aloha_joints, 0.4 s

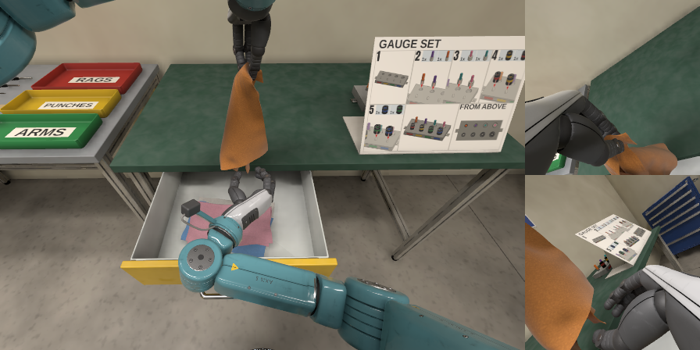R joints 40 -8 -75 87 -59 -108 165, 506 31 924, 97 17 -15, 17 -99 0, 30, tips 15 24 124, 21 69 125, 4 69 125. L joints 121 6 -88 77 73 -100 88, 573 19 1128, 0 0 -100, -93 -38 0, 0, tips 15 -45 123, 17 -58 126, 4 -53 124. Torso joints 259. Base. Head 0 49. Camera 166 0 1311, 66 0 -75, 0 -100 0
[2.115, 0.113, -1.535, 1.337, 1.266, -1.741, 1.536, 0.00, 0.015, -0.045, 0.123, 0.017, -0.058, 0.126, 0.004, -0.053, 0.124, 0.692, -0.144, -1.312, 1.524, -1.030, -1.886, 2.872, 0.31, 0.015, 0.024, 0.124, 0.021, 0.069, 0.125, 0.004, 0.069, 0.125, 0.259, 0.000, 0.000, 0.000, 0.000, 0.850]

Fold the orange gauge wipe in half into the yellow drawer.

[2.114, 0.114, -1.535, 1.338, 1.266, -1.740, 1.536, 0.00, 0.019, -0.068, 0.111, 0.020, -0.037, 0.118, 0.005, -0.047, 0.120, 0.783, -0.157, -1.338, 1.444, -0.928, -1.896, 2.930, 0.31, 0.015, 0.024, 0.124, 0.021, 0.069, 0.125, 0.004, 0.070, 0.125, 0.259, 0.000, 0.000, 0.000, 0.001, 0.850]
